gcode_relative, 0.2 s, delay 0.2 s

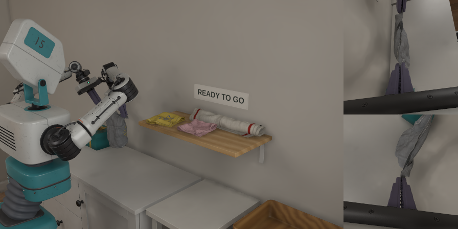R 533 44 322, 35 11 -93, 91 22 36, 3. L 535 244 318, 26 -48 -84, -97 -13 -23, 2. Base. Camera -529 -1360 839, 68 68 -29, 71 -71 -1

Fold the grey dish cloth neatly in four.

T1 G91 G1 X0.7 Y-0.1 Z0.1 A4.7 B1.8 C-13.0 S4.8
T2 G91 G1 X-0.8 Y-3.1 Z0.1 A0.0 B0.0 C0.0 S3.9
